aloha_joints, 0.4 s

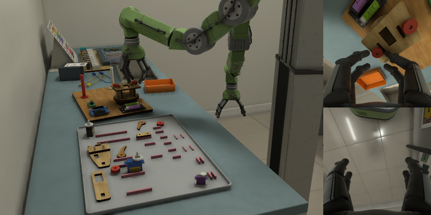R joints 92 -15 28 43 162 66 62, 71 -459 601, 0 0 -100, 99 13 0, 126, tips 18 -74 147, 18 74 147, -18 74 147, -18 -74 147. L joints -27 26 13 69 134 137 -39, 527 -61 927, -3 -9 -100, 96 -29 0, 34, tips 18 25 147, 18 -25 146, -18 -25 146, -18 25 147. Torso joints 786. Base. Camera 314 1284 1314, 8 -93 -36, -100 -7 -3
[-0.477, 0.457, 0.231, 1.209, 2.335, 2.394, -0.688, 0.27, 0.018, 0.025, 0.147, 0.018, -0.025, 0.146, -0.018, -0.025, 0.146, -0.018, 0.025, 0.147, 1.612, -0.262, 0.483, 0.754, 2.832, 1.144, 1.085, 1.00, 0.018, -0.074, 0.147, 0.018, 0.074, 0.147, -0.018, 0.074, 0.147, -0.018, -0.074, 0.147, 0.786, 0.000, 0.000, 0.000]

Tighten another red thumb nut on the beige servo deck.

[-0.486, 0.473, 0.151, 1.296, 2.337, 2.303, 0.295, 0.27, 0.019, 0.025, 0.146, 0.018, -0.025, 0.146, -0.018, -0.024, 0.147, -0.018, 0.025, 0.147, 1.612, -0.262, 0.483, 0.754, 2.832, 1.144, 1.085, 1.00, 0.018, -0.074, 0.147, 0.018, 0.074, 0.147, -0.018, 0.074, 0.147, -0.018, -0.074, 0.147, 0.786, 0.000, 0.000, 0.000]
